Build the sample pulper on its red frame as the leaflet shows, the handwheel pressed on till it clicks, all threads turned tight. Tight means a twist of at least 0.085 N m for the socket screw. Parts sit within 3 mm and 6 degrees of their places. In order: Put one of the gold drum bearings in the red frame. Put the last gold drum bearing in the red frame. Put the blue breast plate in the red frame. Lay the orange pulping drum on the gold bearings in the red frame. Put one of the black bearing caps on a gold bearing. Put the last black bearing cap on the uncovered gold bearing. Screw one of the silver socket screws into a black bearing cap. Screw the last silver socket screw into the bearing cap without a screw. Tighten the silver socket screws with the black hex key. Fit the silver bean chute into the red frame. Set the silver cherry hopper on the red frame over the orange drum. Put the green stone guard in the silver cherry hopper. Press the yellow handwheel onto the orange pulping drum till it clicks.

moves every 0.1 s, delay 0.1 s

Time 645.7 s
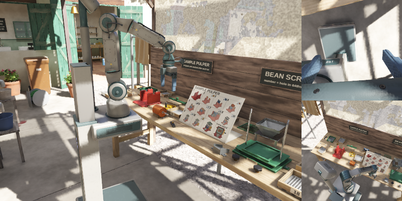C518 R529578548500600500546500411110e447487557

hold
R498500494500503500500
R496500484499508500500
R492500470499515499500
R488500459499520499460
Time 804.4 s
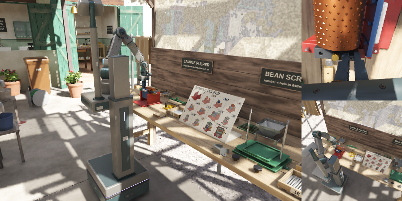C518 R487631746499600500424500435009e433503736

R501501500499560499500
R501501499500560499500
R501501499500560500500
R501501499500561500500
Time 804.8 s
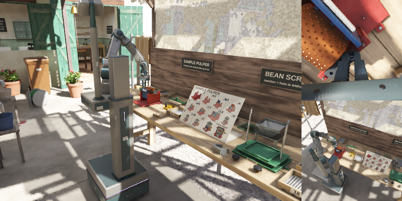C518 R487631746500600500401499516009e427508745

R501501499499559500500
R500501499499549500500
R500502500499536500500
R500502500499520500500
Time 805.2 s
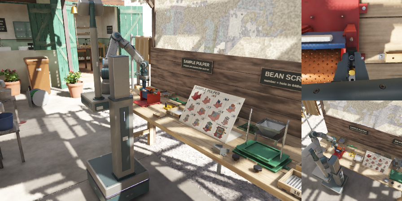C518 R487630746500600500443499582010e421514753

hold
hold
hold
R499501500500499500510
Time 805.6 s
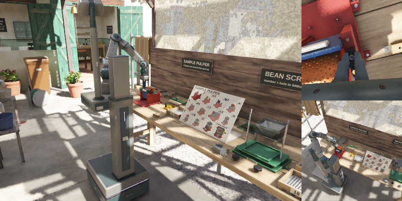C518 R487631746500600500458500591009e420516755

R499501500500499500505
R500501498
hold
R500497500
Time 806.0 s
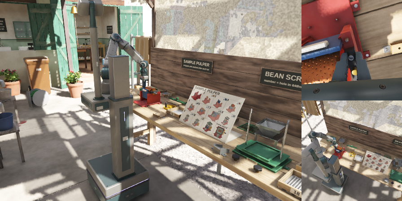C518 R487631746500600500458500591014e420516755

R500491500
R498485503501498501500
R495480510503494502500
R489482522506486503500
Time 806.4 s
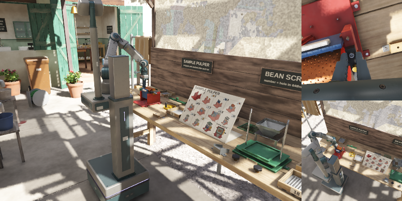C518 R487627746500600500457500590014e418514753

R483488534510477504500
R477498544514470505500
R474506550517466505500
R472512554519465503500
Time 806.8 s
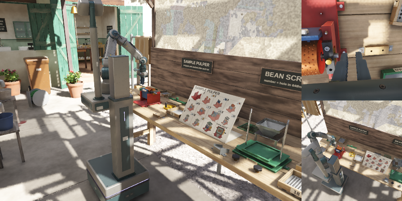C518 R480623759492599512433486573014e418508746

R471516555520465502500
R471517555522465500500
R472517555523466498500
R472517554525467496500
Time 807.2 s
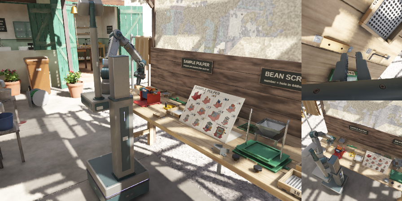C518 R469628781478592531408470525014e425509746

R472517554526468495500e514521521
R473519553526470494500
R473520552527472492500
R476520546525476492500
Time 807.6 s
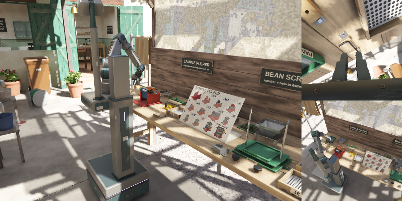C518 R457635803465580549407477471014e431517754

R481518537521481493500
R487513525515488495500
R494506511
hold
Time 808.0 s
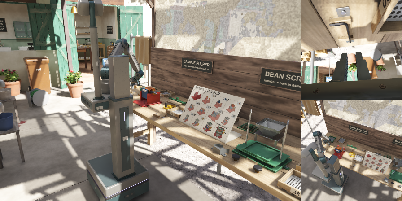C518 R449643819457568559418498442014e434527762

hold
R500501500
R500502501
R497505505
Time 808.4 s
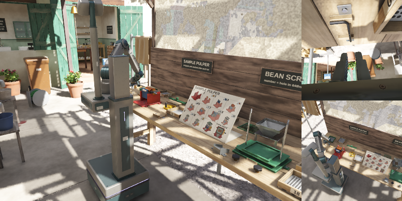C518 R448643820457567560419500442014e435528763

R494509510
R490515515
R489520517
R490522516
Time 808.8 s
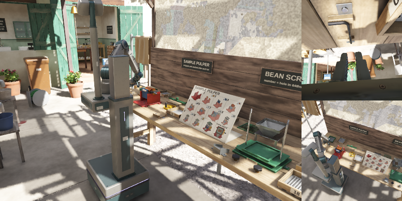C518 R446647823457567560419500442014e434531765

R492522513
R495521508
R498519504e499517509
R499515501
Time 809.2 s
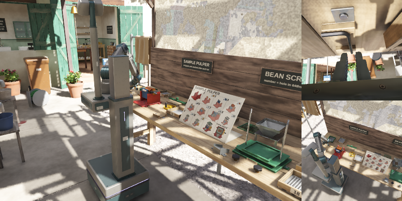C518 R443656829457567560419500442014e433539770

R499511500
R500506500
hold
hold
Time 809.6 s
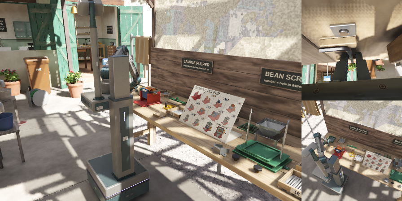C518 R442660829457567561419500442014e433543772

R501503499499500500486
hold
R499503499
hold
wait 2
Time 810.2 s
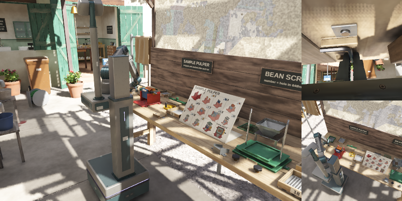C518 R443660829457567561418500442005e434543772

R499496499
R500488498
R501474497500500499500
R503464494499499496500
R508461484496498491500
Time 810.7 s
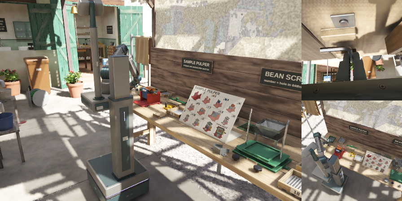C518 R443655829457567560418500442005e433538770

R514462473493497486500
R522468460489496480500
R528475450486494475500e470462471
R531481443483493472500
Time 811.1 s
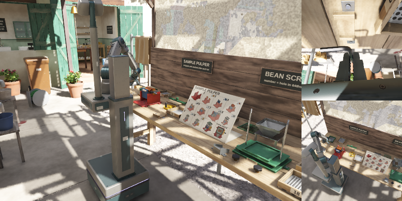C518 R448640818469579552422510439005e425521759

R533482440482492471500
R534482439480492471500
R535482438479491471500e459488484
R535482438478491472500e452498492
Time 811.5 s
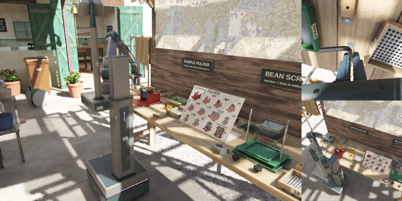C518 R461632794499596529436522427005e413509748

R535481437477491473500e448508500
R535479437476492473500
R534478439475492474500
R531480444476493476500
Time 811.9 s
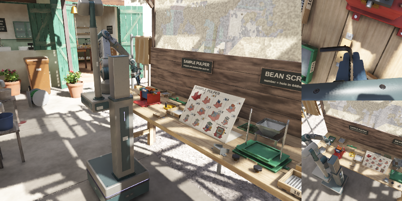C518 R476624769534594502454518413005e394510746

R528483450478494480500
R521492463483496485500
R514500476489497490500
R507506488
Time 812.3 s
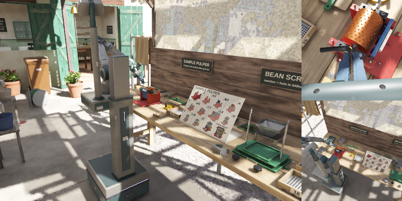C518 R487617749559578481465503406005e379522752

R502507495
R500505499499500500500
hold
hold
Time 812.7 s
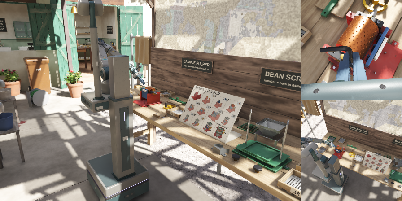C518 R488620746563574477467500406005e379527756

hold
R499502499501500500500
R498504498
R499505498
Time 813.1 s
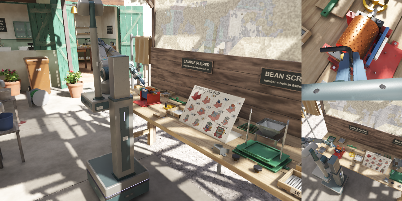C518 R488620746563575478467500406005e379526755

R500504500
R500504500500501499500
R500504500500502499500
R500504500500507500500
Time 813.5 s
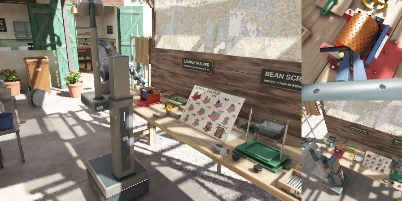C518 R488622745563574477466501406005e379528757

R500503500500512501500
R500502499500514500500
R500502499500514500500
R500502499500515500500
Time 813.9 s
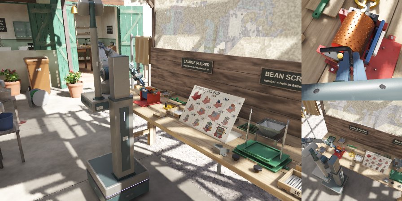C518 R488623745559574469453500412005e377535761

R500502499500514500500
R500502499500509500500
hold
hold
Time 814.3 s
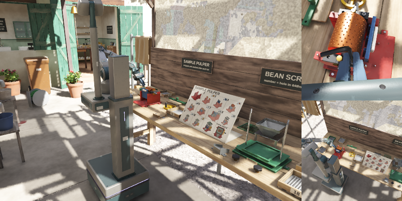C518 R488623745553574459438500421005e376543765

R500502499500508500500
R500502499500516500500
R501502499500519501500
R501502499501518500500
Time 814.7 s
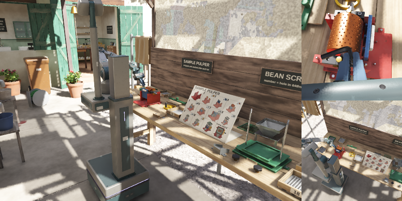C518 R487623745548574453430500429005e377547768

R500502498501518500500
R500502499500518500500
R500502499500519500500
R500502499500519500500
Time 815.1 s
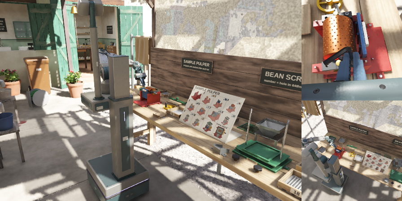C518 R487623745534574443414500449005e383553772

R500502498501519500500
R500502498501518500500
R500502498500518500500e521511508
R500502498500517500500
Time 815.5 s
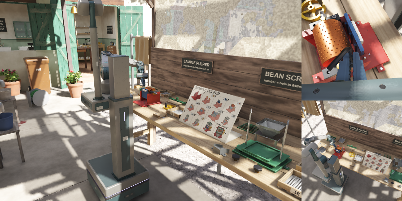C518 R487623745516575435403500476005e394558777

R500502499500512500500
hold
hold
R501501499500498500500
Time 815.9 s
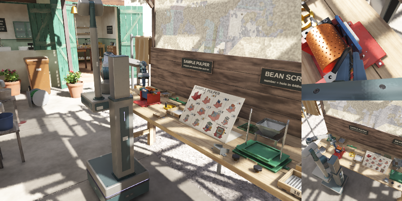C518 R487623745507574434401500490005e397560778

R501501499500497500500
R501501499500495500500
R501499499500494499500
R501495499500494500500
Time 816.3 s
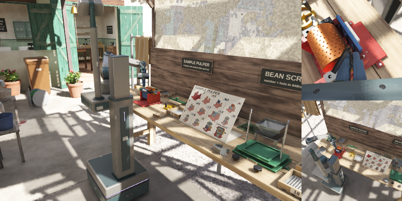C518 R487623745509574434401500486005e396559778

R501490499501495500500
R502484497502493504500
R502480497503489509500
R504478494506482516500
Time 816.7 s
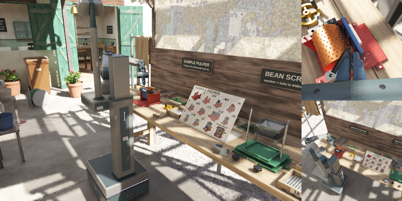C518 R487619744514575436403499477005e394555776

R506479492509475522500
R507483490512470525500
R507488489513466525500e529437464
R507493490513463524500
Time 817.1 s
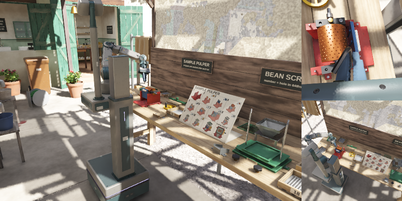C518 R490611741510586449419477446005e401532767

R507497490514462522500
R507500490515462519500
R507501490517461517500
R507500490517460514500
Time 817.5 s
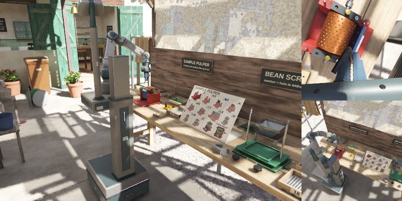C518 R493609737502596471468473409005e415510749

R507500490518459512500
R507500490519459510500
R507500491520459507500
R508499491521459504500
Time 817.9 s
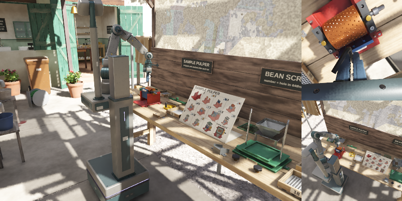C518 R495610733493600495527497404005e430497728

R507499490521459502500
R507499489522459499500
R507499490523460497500
R507499490524461494500
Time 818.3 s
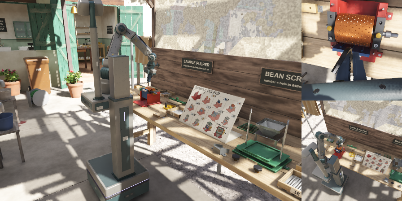C518 R498610729485597519575524438005e441495715

R507500490525461492500
R508503489526462490500
R508507489526464488500
R507512490525468487500
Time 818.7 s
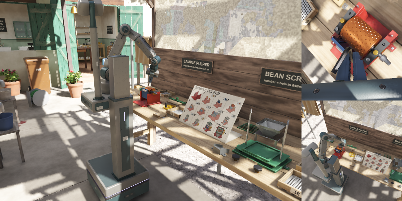C518 R501610725477588542596527497005e452497708

R506514491523472486500e535518492
R504516494517480489500e530517495
R502516496511487493500e523514496
R500514498505494496500
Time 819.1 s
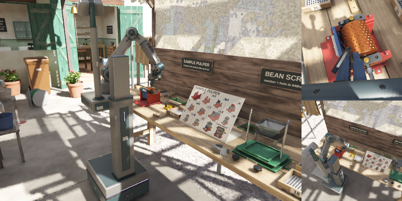C518 R504615721471576558592504539005e466504704

R500510499
R500505500500499500500
hold
R500500500
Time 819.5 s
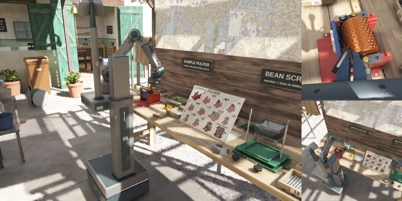C518 R504620721470574560589499545005e470507704

hold
hold
hold
R500502501
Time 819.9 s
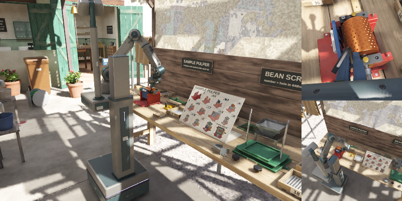C518 R504620721470574560589500545005e471507704

R500505502499499500500
R500505502
R500504500
R500504499
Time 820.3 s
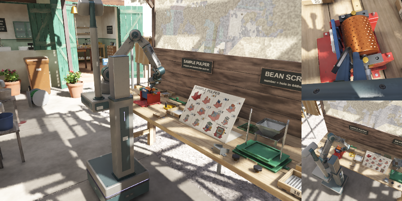C518 R504621722469574559589500546005e471508705

R500504500500502500500
R500504501500507500500
R500504500500512500500
R500504500500515500500
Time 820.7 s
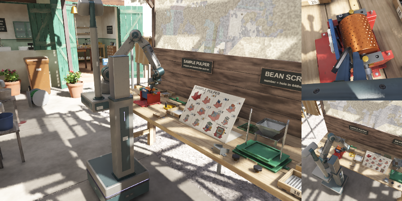C518 R504622722473574562592500540005e472508704

R500504500499515500500
R500504500498515500500
R500504500498514501500
R500504500499509501500
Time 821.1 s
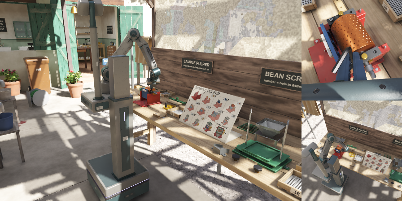C518 R504623722487574566598499520005e469505702

hold
hold
R500501499499506500500
R500501499499512500500
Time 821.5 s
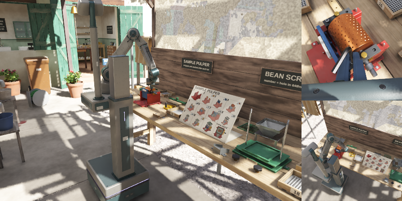C518 R504623722492574567599500512005e468504702

R500501499499515500500
R501501499499515501500
R501501499499515501500
R500501499500514500500
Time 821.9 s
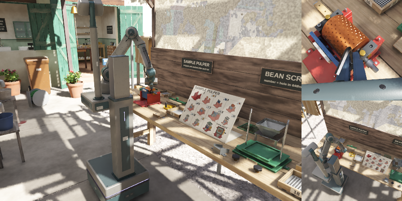C518 R505623722504574567600500493005e465502701

R500501499500509500500
hold
hold
R500501500499498500500
